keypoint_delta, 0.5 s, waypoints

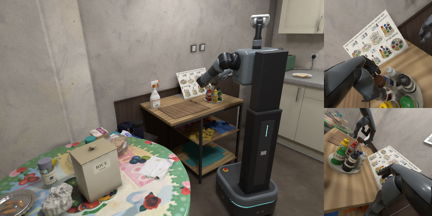R 690 627 2228, -29 96 1, -96 -29 6, 96, tips 17 -13 122, 29 106 123, 6 107 125, -18 107 121. L 502 578 2057, 0 100 0, 64 0 -77, 44, tips 17 -17 123, 26 -77 125, 6 -77 125, -13 -40 67. Base. Camera 762, -2 37 93, 100 5 0

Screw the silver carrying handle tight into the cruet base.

R500500500495498500504501500t500500501i500500500m500500500r500500500 L499500499494501514506500490t500494500i500508500m500508499r500500500 B500500500
